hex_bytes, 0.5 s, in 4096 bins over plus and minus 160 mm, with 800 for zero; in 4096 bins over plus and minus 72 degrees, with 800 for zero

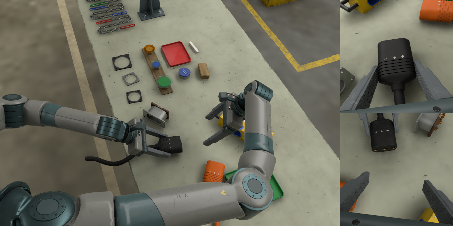R 165 940 523, -47 88 0, 15 8 99, 108. L 3 1005 485, 72 69 9, 12 0 -99, 69. Camera 1032, 2 84 53, 100 -2 0

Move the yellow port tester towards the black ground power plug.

5999A360F77F68C96C277800800800800800800893
